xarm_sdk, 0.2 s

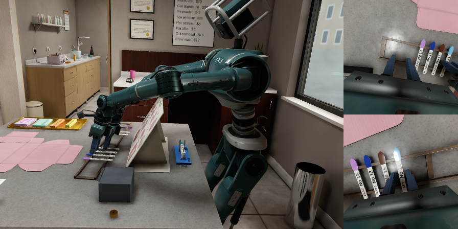R 619 -28 30, 27 -3 -96, -9 -100 1, 28. L 628 173 98, 27 -3 -96, -10 -100 0, 28. Base. Camera 375 1177 547, -6 -96 -28, -100 4 5
right.set_servo_cartesian([619.4, -28.1, 30.5, 179.5, -15.6, -4.8])
right.set_gripper_position(214)
left.set_servo_cartesian([627.8, 173.4, 98.3, 179.8, -15.7, -5.6])
left.set_gripper_position(220)
base.move(0.0, 0.0, 0.0)

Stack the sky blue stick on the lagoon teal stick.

right.set_servo_cartesian([619.4, -27.3, 23.1, 179.9, -15.6, -5.0])
left.set_servo_cartesian([627.8, 173.3, 98.3, 179.8, -15.7, -5.6])
base.move(-0.1, 0.0, 0.0)
